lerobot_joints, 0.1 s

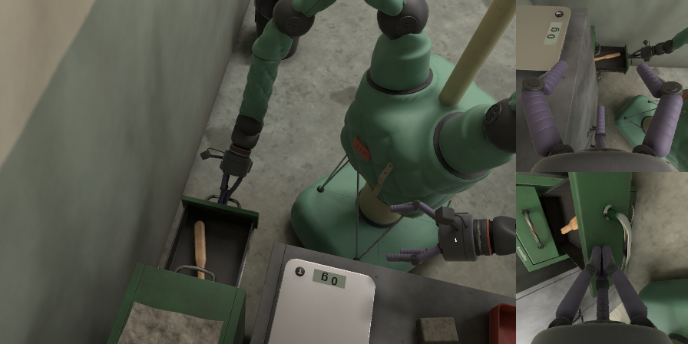R joints 33 35 83 41 105 33 59, 534 -188 484, 65 45 -62, -7 -77 -63, 4. L joints 39 -22 27 130 68 48 68, 386 238 924, 64 -58 -50, -42 -81 40, 102. Torso joints 63. Camera 804 375 1794, -27 -40 -88, -85 52 3
{"right_j1.pos": 33.0, "right_j2.pos": 34.7, "right_j3.pos": 83.5, "right_j4.pos": 41.1, "right_j5.pos": 105.3, "right_j6.pos": 33.1, "right_j7.pos": 58.9, "right_grip.pos": 4, "left_j1.pos": 39.1, "left_j2.pos": -21.7, "left_j3.pos": 26.9, "left_j4.pos": 130.3, "left_j5.pos": 68.3, "left_j6.pos": 48.5, "left_j7.pos": 68.5, "left_grip.pos": 100, "t1.pos": 62.9}

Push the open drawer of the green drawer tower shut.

{"right_j1.pos": 25.0, "right_j2.pos": 40.5, "right_j3.pos": 80.7, "right_j4.pos": 36.4, "right_j5.pos": 111.5, "right_j6.pos": 29.8, "right_j7.pos": 60.2, "right_grip.pos": 7, "left_j1.pos": 39.0, "left_j2.pos": -21.7, "left_j3.pos": 26.8, "left_j4.pos": 130.3, "left_j5.pos": 68.1, "left_j6.pos": 48.6, "left_j7.pos": 68.8, "left_grip.pos": 100, "t1.pos": 61.7}
